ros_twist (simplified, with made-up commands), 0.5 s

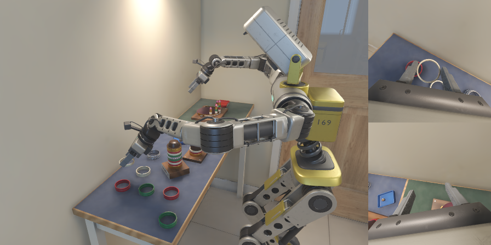R 540 -379 195, 65 13 -74, 21 -98 1, 76. L 644 266 102, 67 9 -74, 13 -99 0, 58. Base. Camera 190 1043 640, 24 -88 -41, -97 -25 -3

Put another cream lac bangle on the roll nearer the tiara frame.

right_twist: {linear: {x: 0.000, y: 0.000, z: 0.000}, angular: {x: 0.00, y: 0.00, z: 0.00}}
right_gripper: {position: 0.076}
left_twist: {linear: {x: -0.114, y: -0.192, z: 0.083}, angular: {x: -0.01, y: 0.01, z: -0.11}}
left_gripper: {position: 0.056}
cmd_vel: {linear: {x: 0.000, y: 0.000}, angular: {z: 0.000}}
